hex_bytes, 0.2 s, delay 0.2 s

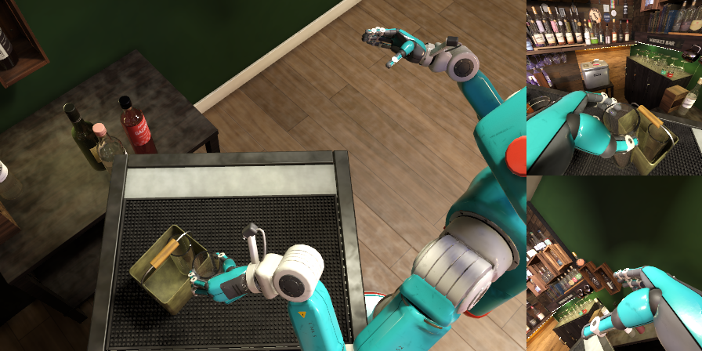R 213 697 627, -89 -10 -45, -44 -11 89, 63, tips 10 -8 81, 14 69 82, 3 70 83, -8 70 80, -19 69 68. L -90 735 222, -52 63 57, 74 0 68, 35, tips 10 -6 82, 16 -51 83, 4 -51 82, -7 -26 39, -14 -26 35. Camera 965, 0 89 46, 100 0 0

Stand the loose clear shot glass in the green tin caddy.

8008008008008008000008008008008008008008008008008008008008008008008787CB8328D07FA74FAFD800800800800800800800800800800800800800800800
